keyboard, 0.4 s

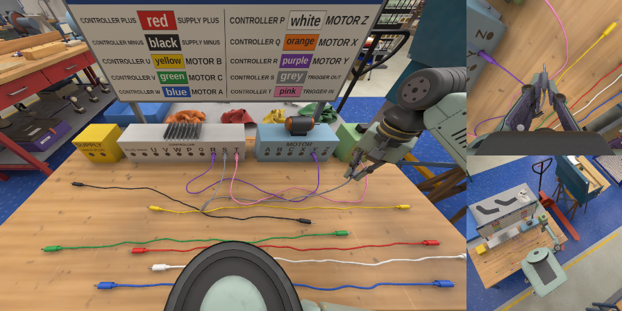R 357 362 277, 1 100 2, 65 0 -76, 12. Base. Head 0 46. Camera 477, 0 72 69, 100 0 0

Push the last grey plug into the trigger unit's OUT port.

> d55 w26 q16 x12
